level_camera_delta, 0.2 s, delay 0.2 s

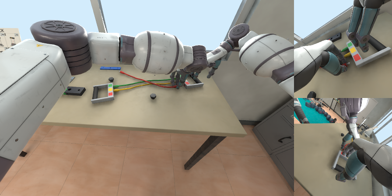R 340 373 568, -12 99 -2, -97 -12 -22, 84, tips 21 5 153, 30 110 155, 5 110 154. L 189 419 540, 0 100 1, 26 1 -97, 8, tips 22 -43 153, 32 -71 155, 6 -72 154. Base. Camera 441, 0 71 71, 100 0 0

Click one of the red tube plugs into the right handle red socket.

R498505500500500500501t500500500i500500500m500500500 L503502500500500500492t503469488i498519492m501511495 B500500500
